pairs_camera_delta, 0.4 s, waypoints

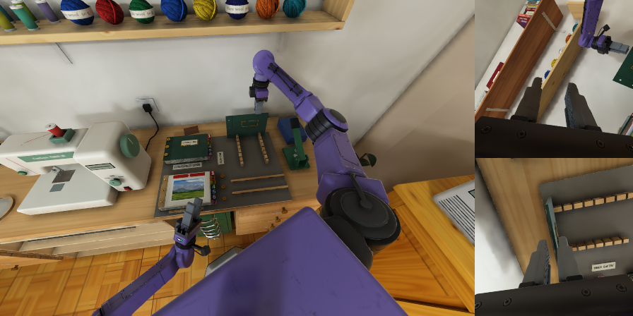R 99 -233 765, 0 59 81, 13 80 -59, 16. L -144 156 535, 27 -94 -19, 27 -11 96, 36. Base. Head -31 54. Camera 1425, 0 -59 -81

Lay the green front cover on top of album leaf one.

R: position x=+0 y=+16 z=+21 | L: position x=+0 y=+0 z=+0 | base forward=+0 left=+0 turn_left=+0.0
